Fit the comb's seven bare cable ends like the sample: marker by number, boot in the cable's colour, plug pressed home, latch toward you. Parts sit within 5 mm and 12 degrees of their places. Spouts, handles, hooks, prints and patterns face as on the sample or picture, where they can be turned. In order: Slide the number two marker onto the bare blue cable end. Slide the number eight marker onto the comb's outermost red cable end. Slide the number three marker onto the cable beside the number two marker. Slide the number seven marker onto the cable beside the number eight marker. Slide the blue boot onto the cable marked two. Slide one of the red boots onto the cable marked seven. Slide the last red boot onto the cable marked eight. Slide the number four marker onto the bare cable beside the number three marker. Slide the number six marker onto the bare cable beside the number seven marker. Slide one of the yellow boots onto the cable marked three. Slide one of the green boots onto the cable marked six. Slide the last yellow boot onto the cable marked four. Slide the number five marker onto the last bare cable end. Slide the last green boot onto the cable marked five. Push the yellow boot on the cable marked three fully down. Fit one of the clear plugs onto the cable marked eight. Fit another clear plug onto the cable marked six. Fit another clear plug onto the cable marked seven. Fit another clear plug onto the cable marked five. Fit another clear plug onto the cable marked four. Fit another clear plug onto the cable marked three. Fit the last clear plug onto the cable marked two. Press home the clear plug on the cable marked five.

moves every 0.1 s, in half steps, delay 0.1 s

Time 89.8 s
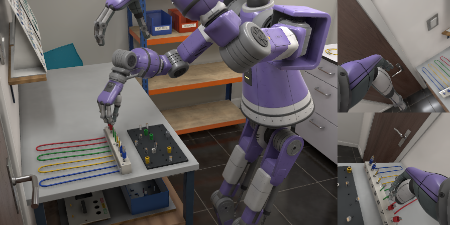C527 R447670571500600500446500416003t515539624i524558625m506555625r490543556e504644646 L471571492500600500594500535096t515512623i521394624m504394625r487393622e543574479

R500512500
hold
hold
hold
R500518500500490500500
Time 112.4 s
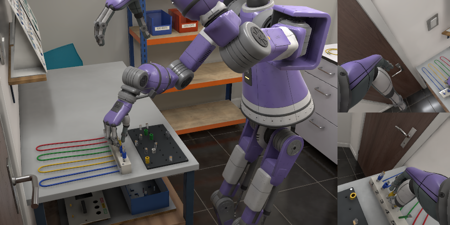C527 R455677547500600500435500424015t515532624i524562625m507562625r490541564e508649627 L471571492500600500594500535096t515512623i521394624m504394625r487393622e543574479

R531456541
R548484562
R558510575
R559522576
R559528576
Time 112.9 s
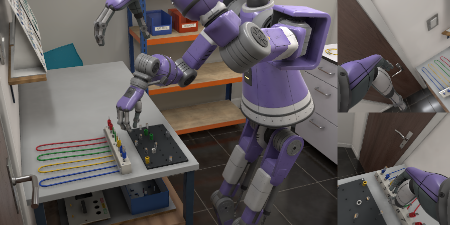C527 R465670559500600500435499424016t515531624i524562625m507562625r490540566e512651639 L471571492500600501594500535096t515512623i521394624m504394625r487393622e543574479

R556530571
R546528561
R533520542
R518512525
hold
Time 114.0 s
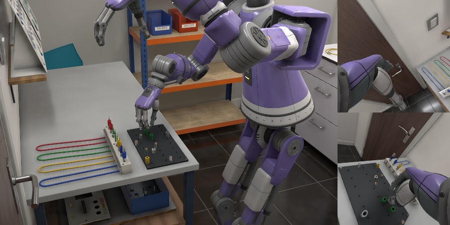C527 R479678578500600500435500424016t515531624i524562625m507562625r490540566e527653661 L471571492500600500594500535096t515512623i521394624m504394625r487393622e543574479

R507548503
R506542502
R503528500
R500514500
hold
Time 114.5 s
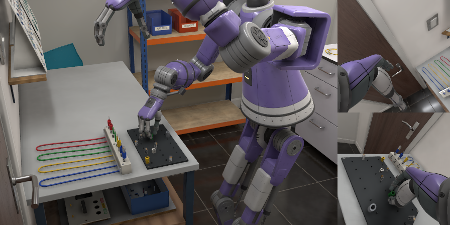C527 R481689579500600500435500424016t515531624i524562625m507562625r490540566e532655662 L471571492500600500594500535096t515512623i521394624m504394625r487393622e543574479

hold
Rt500502500i500498500m500498500
Rt500504500i500496500m500496500
Ri500496500
Rt500504500i500495500m500496500
Rt500504500i500495500m500496500
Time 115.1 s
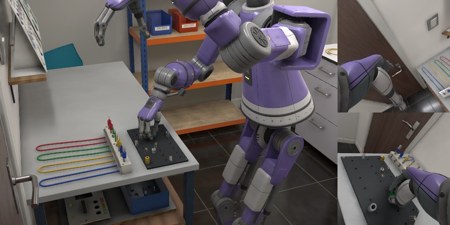C527 R481690579500600500435500424010t515534624i524559625m507559625r490540566e532655662 L471571492500600500594500535096t515512623i521394624m504394625r487393622e543574479

Rt500499500i499500500m500496500
Rt501501500i499499500m499500500
Rt501506498i499497499m499499499r500500499
R500498500t501509498r500500497
R500484500t501505499i500497499
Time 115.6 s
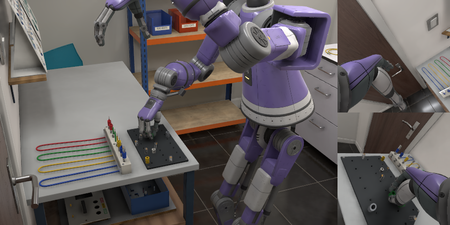C527 R481690579500600500435500424007t515535624i524557626m506556625r490540565e532655662 L471571492500600500594500535096t515512623i521394624m504394625r487393622e543574479

R498468499t501504499r500500497
R490446497i499496499m500498499r500500497
R475432496t501505499m500497499
R450436488r500501498
R430448482
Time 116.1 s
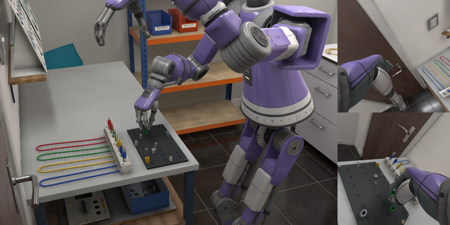C527 R477677578500600500435500424006t514535624i524557626m506556625r490540561e526653661 L471571492500600500594500535096t515512623i521394624m504394625r487393622e543574479

R418458480
R411464480t501506498i499496498r500501499
R413476481t501507498r500501498
R418486480i499495498
R437496485t501508498m500497499r500501498
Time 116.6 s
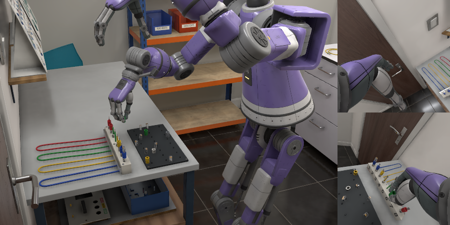C527 R457668573501600500435500424006t514536624i524557625m506556625r490542559e510648649 L471571492500600500594500535096t515512623i521394624m504394625r487393622e543574479

R459500490
R480500496r500501498
hold
R500500500
hold
Rt502510497i499494498m500496498
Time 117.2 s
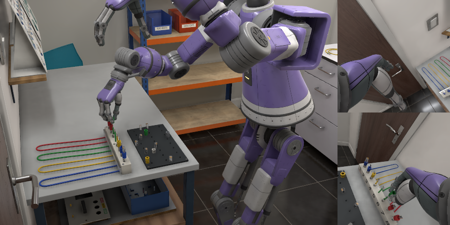C527 R447668571500600500435500424005t514536624i524557625m506556625r490543556e505645645 L471571492500600500594500535096t515512623i521394624m504394625r487393622e543574479

R500504500t503515495i498491497m500493497
R500506500t503516494
R500510500t503517494i498490497m500492497
R500510500
R500512500t502516494
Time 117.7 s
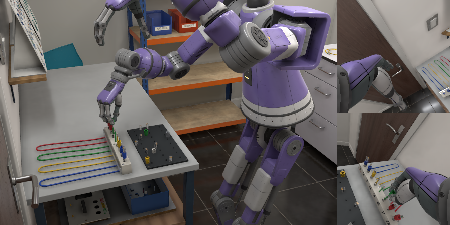C527 R447669571500600500435500424004t515537624i524556626m507555625r490543556e505645645 L471571492500600500594500535096t515512623i521394624m504394625r487393622e543574479

R500514500
hold
hold
hold
R500516500
R500530500
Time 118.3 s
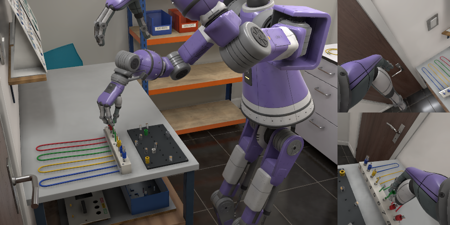C527 R447671571500600500435500424004t514537624i524556626m507555625r490543556e506646645 L471571492500600500594500535096t515512623i521394624m504394625r487393622e543574479

R501538498
R500540500
R500536500
R502526501
R500516500
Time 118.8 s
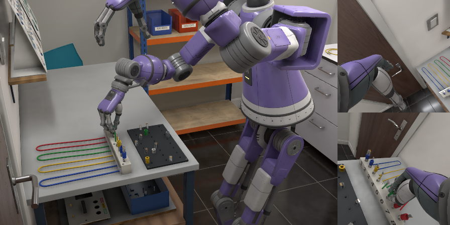C527 R447678570500600500435500424004t514536624i524555626m507555625r490543556e508647645 L471571492500600500594500535096t515512623i521394624m504394625r487393622e543574479

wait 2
Rt504517494
Rt503513496i498494498m499495498
R502506501t501505499i499498499m500498499
R500504500t500499500i500501500m500501500
R500502500t500499500i500501500m500501500
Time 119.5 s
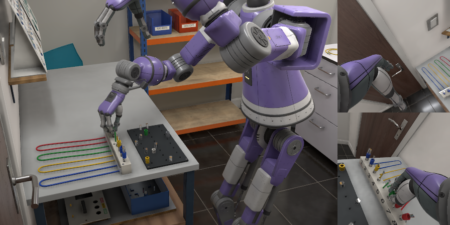C527 R447679570500600499435499424005t514535624i524555626m507555625r490543556e508648645 L471571492500600500594500535096t515512623i521394624m504394625r487393622e543574479

R502498501t500498500i500502500m500502500
R502480501t500498500i500502500m500503500
R503462497t500496500i500506500m500506500r500499502
R515450481t501498500i500506500m500506500r500499505
R536452462i500504500m500504500r500497507
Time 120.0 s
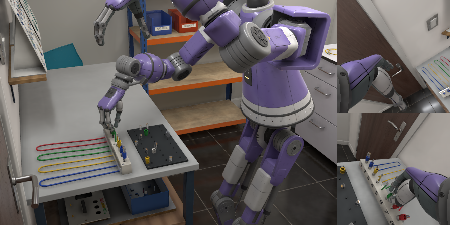C527 R447674570500600500435500424014t514531624i524560626m507560625r490543557e507647645 L471571492500600500594500535096t515512623i521394624m504394625r487393622e543574479

R555470442m500501500r500498507
R569494427
R573510423r500500503
R569518424
R566528428
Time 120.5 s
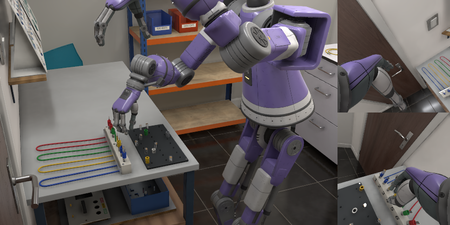C527 R462670555500600500435500424017t515531624i524563626m507563625r490540565e509650635 L471571492500600500594500535096t515512623i521394624m504394625r487393622e543574479

R561534434e519514464
R549532449e505502481
R532524467e503500487
R515512484e503502493
hold
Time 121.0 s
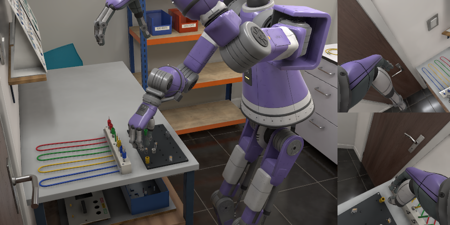C527 R477677539500600500435500424017t515531624i524563626m507563625r490540566e513652626 L471571492500600500594500535096t515512623i521394624m504394625r487393622e543574479

hold
hold
R503516503
R507534503
R507546503
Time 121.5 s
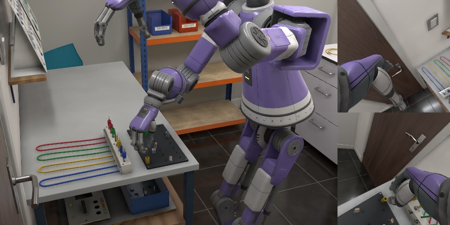C527 R478679539500600500435500424017t515531624i524563626m507563625r490540566e514653626 L471571492500600500594500535096t515512623i521394624m504394625r487393622e543574479

R506548505
R505540504
R502528501
R500512500
R500504500
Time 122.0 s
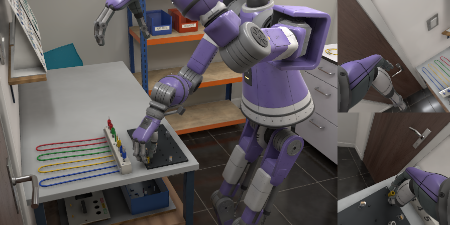C527 R479690540500600500435500424017t515531624i524563626m507563625r490540566e517655629 L471571492500600500594500535096t515512623i521394624m504394625r487393622e543574479

R500500500
Rt500505500i500493499m500495500
hold
Rt500505500m500495500
Rt500501500i499499500m500495500
Ri499501500m500495500
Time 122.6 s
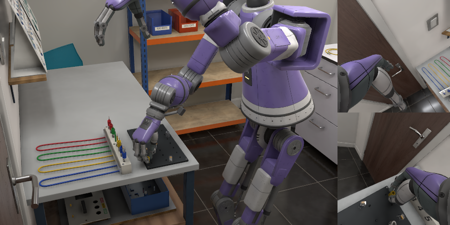C527 R479690540500600500435500424009t514534625i524558625m507558625r490540566e518655629 L471571492500600500594500535096t515512623i521394624m504394625r487393622e543574479

Rt501505498i499498499m500499499
Rt501509498i499496499m499499499r500500498
Rt500506498i500497499m500501499r500500497
R500490500m500499499
R500472500t500505499i499496499r500500497
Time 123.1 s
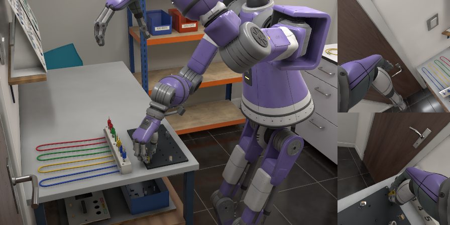C527 R479690540500600500435500424007t514536624i524558625m506557625r490540563e518655629 L471571492500600500594500535096t515512623i521394624m504394625r487393622e543574479

R492446504m500498499r500500497
R480424512t501506498i499496499
R460416524r500501498
R437430537t501507498i499495498r500501498
R420452546m499497499
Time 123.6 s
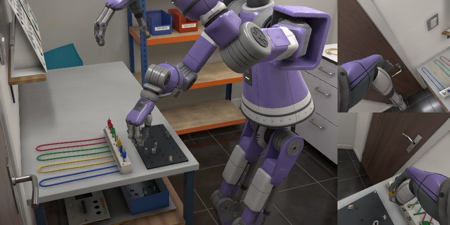C527 R473672543500600500435500424007t514536624i524558626m507557625r490541560e512652628 L471571492500600500594500535096t515512623i521394624m504394625r487393622e543574479

R413476550r500501498
R421490547t501508498
R441498535502502501500m500498499r500501498
R465502521
hold
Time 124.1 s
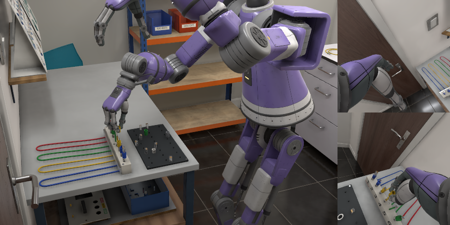C527 R453668554500600500435500424006t514536624i524558625m506556625r490543557e503645634 L471571492500600500594500535096t515512623i521394624m504394625r487393622e543574479

R499500502
hold
hold
R501504498t501512496i499492498m500496498
R501508498t502516494i499491497m500494497
R501510498
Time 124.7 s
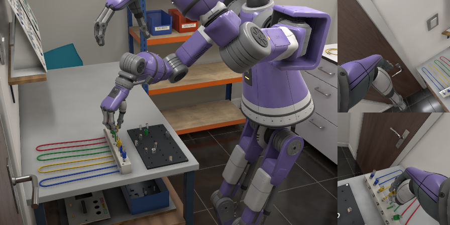C527 R453668555500600501435500424006t514537624i524558625m506556625r490543556e503645634 L471571492500600500594500535096t515512623i521394624m504394625r487393622e543574479

R500510500i498490496m500494497
R500512500i497489496m500495498
R500512500m500496499
R500510500
hold
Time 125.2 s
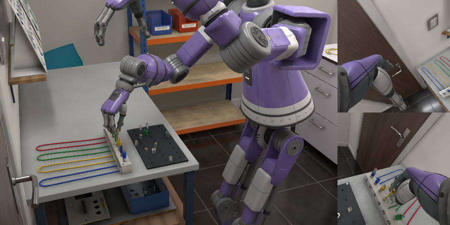C527 R453671555500600500435500424003t514538623i525558626m506554624r490543556e503645635 L471571492500600500594500535096t515512623i521394624m504394625r487393622e543574479

hold
hold
R500516500
R500528500
R500538500
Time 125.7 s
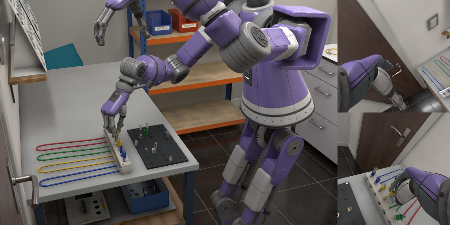C527 R452672555500600500435500424003t513538624i524558625m506554624r490543556e504646635 L471571492500600500594500535096t515512623i521394624m504394625r487393622e543574479

R500540500
R503534500t504515495i497489496m500498499r500501499
R500526500
R500516500
hold
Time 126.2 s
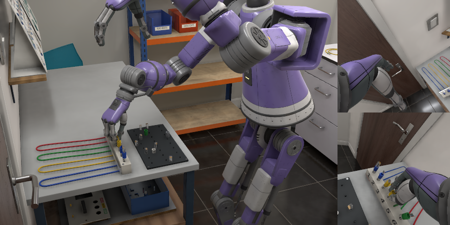C527 R452679555500600500435500424003t514538624i524558625m506553624r490543556e506648635 L471571492500600500594500535096t515512623i521394624m504394625r487393622e543574479

hold
R500506500t503512497i498491497m500499500
R500504500t501504499i499497499
R500502500t500499500i500501500m500501500
R502498501i500501500m500501500
R502482501t500498500i500502500m500502500
R503462500498496499500t500498500i500502500m500503500
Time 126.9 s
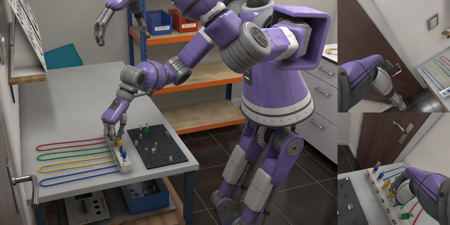C527 R452679555500600501435500424006t513536624i524559626m506554624r490544555e506648635 L471571492500600500594500535096t515512623i521394624m504394625r487393622e543574479

R514450499498484499500t500497500i500503500m500504500
R528452500500470500500m500504500r500499502
R540472499500452500500t501498500i500501500m500504501r500498506
R545494498500440500500r500497506
R545506498500434500500m500502501r500498506
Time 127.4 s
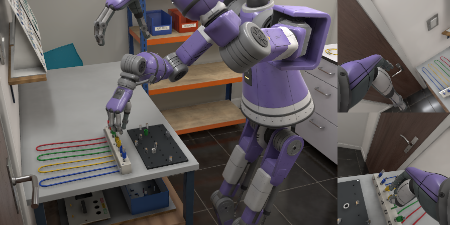C527 R458669555500600500453500412014t513533624i524563626m506560624r490542558e503644638 L471571492500600500594500535096t515512623i521394624m504394625r487393622e543574479

R547512499501432498500t501499500r500499505
R547516496500432497500
R544518497498434499500m500501500
R544520500500434500500r500500501
R544520500501432498500
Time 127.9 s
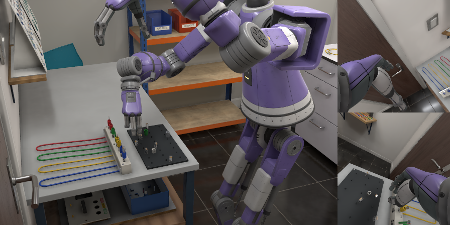C527 R471672554500600500514500401016t515532624i524563626m506562625r490540565e500641640 L471571492500600500594500535096t515512623i521394624m504394625r487393622e543574479

R542520498501432498500
R544522497500434500500
R538520497500440500500
R532516498500448500500
R518508499500470500500
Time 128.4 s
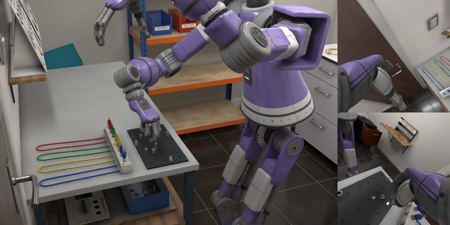C527 R482677554500600500569500427016t515531624i524563626m506562625r490540566e497639633 L471571492500600500594500535096t515512623i521394624m504394625r487393622e543574479

hold
hold
hold
R497516503
R497534507
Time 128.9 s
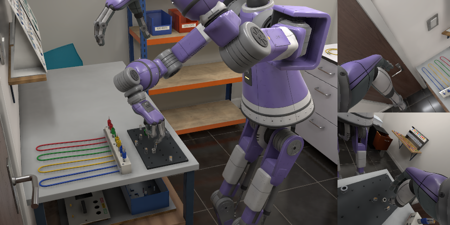C527 R485678554500600500578500437016t515531624i524563626m506562625r490540566e497639631 L471571492500600500594500535096t515512623i521394624m504394625r487393622e543574479

R497546510
R495548509
R496540505
R500528503t500502500i500495499m500498500
R500514500t500504500i500493499m500496500
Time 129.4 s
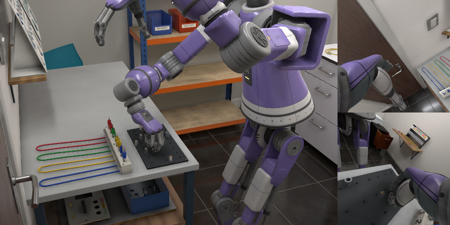C527 R484688556500600500578500437016t515531624i524563626m506562625r490540566e499641631 L471571492500600500594500535096t515512623i521394624m504394625r487393622e543574479

R500504500t500504500m500496500
Rt500504500i499495500m500496500
Rt500504500i500496500m500496500
Rt500499500i500496500m500495500
Rt500502500i500499500m500499500
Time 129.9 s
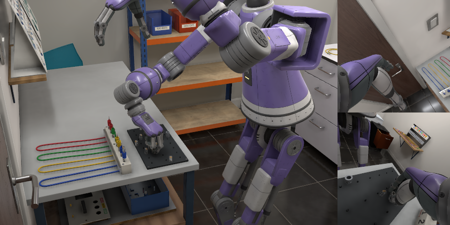C527 R484691556500600500578500437006t515535624i524555625m506558625r490540566e499642631 L471571492500600500594500535096t515512623i521394624m504394625r487393622e543574479

Rt501507498i499499499m500499499r500500499
R500498500t501511497i499498499m500499498r500500497
R500486500t501509497m500497498
R497468500500502500500t500508498i499495499m500495498r500500497
R487446503500514500500i498494498r500500497
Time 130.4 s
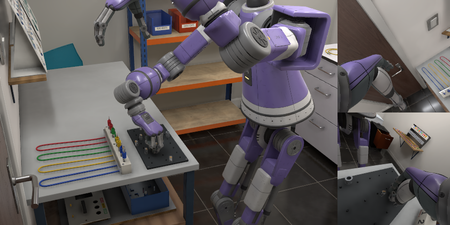C527 R484691556500600500578500437004t515537624i524555625m506557625r490540564e499641631 L471571492500600500594500535096t515512623i521394624m504394625r487393622e543574479

R475432505501528498500
R453432511500540500500i499495498r500500497
R432446514500544500500
R419458517498546499500t501509497r500501497
R415466519500546500500
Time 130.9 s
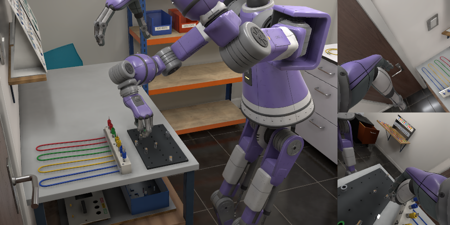C527 R476675558500600500561501421003t515537625i524553625m506556625r490540560e496637636 L471571492500600500594500535096t515512623i521394624m504394625r487393622e543574479

R412478519500544500500
R417488517500540500500r500501498
R437498514500530500500
R457502509500518503500
R481502505500508503500
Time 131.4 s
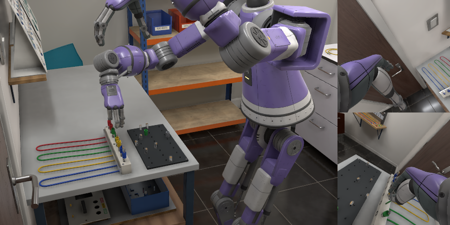C527 R452668562501600500523500403003t515537624i524554625m506557625r490542556e492633638 L471571492500600500594500535096t515512623i521394624m504394625r487393622e543574479

hold
R500500500500500500500
hold
hold
R503504500t501510497m500495498r500501500
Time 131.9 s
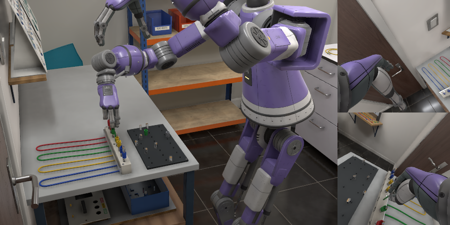C527 R450669563500600500519500402003t515537624i524554625m506557625r490542556e492632638 L471571492500600500594500535096t515512623i521394624m504394625r487393622e543574479

R503508500t501512496i498495498m499494498
R503510500i498494498
R501510498
R500512500
R500514500
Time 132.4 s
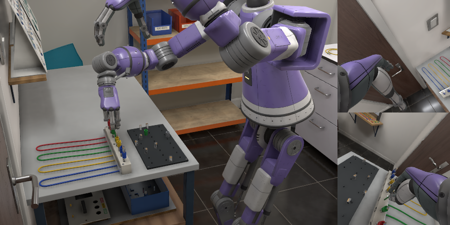C527 R450670563500600500520500402003t515537624i524554626m506556625r490543556e492633637 L471571492500600500594500535096t515512623i521394624m504394625r487393622e543574479

R500510500
hold
hold
R500510500
R500514500t500508497i499495498m500496498
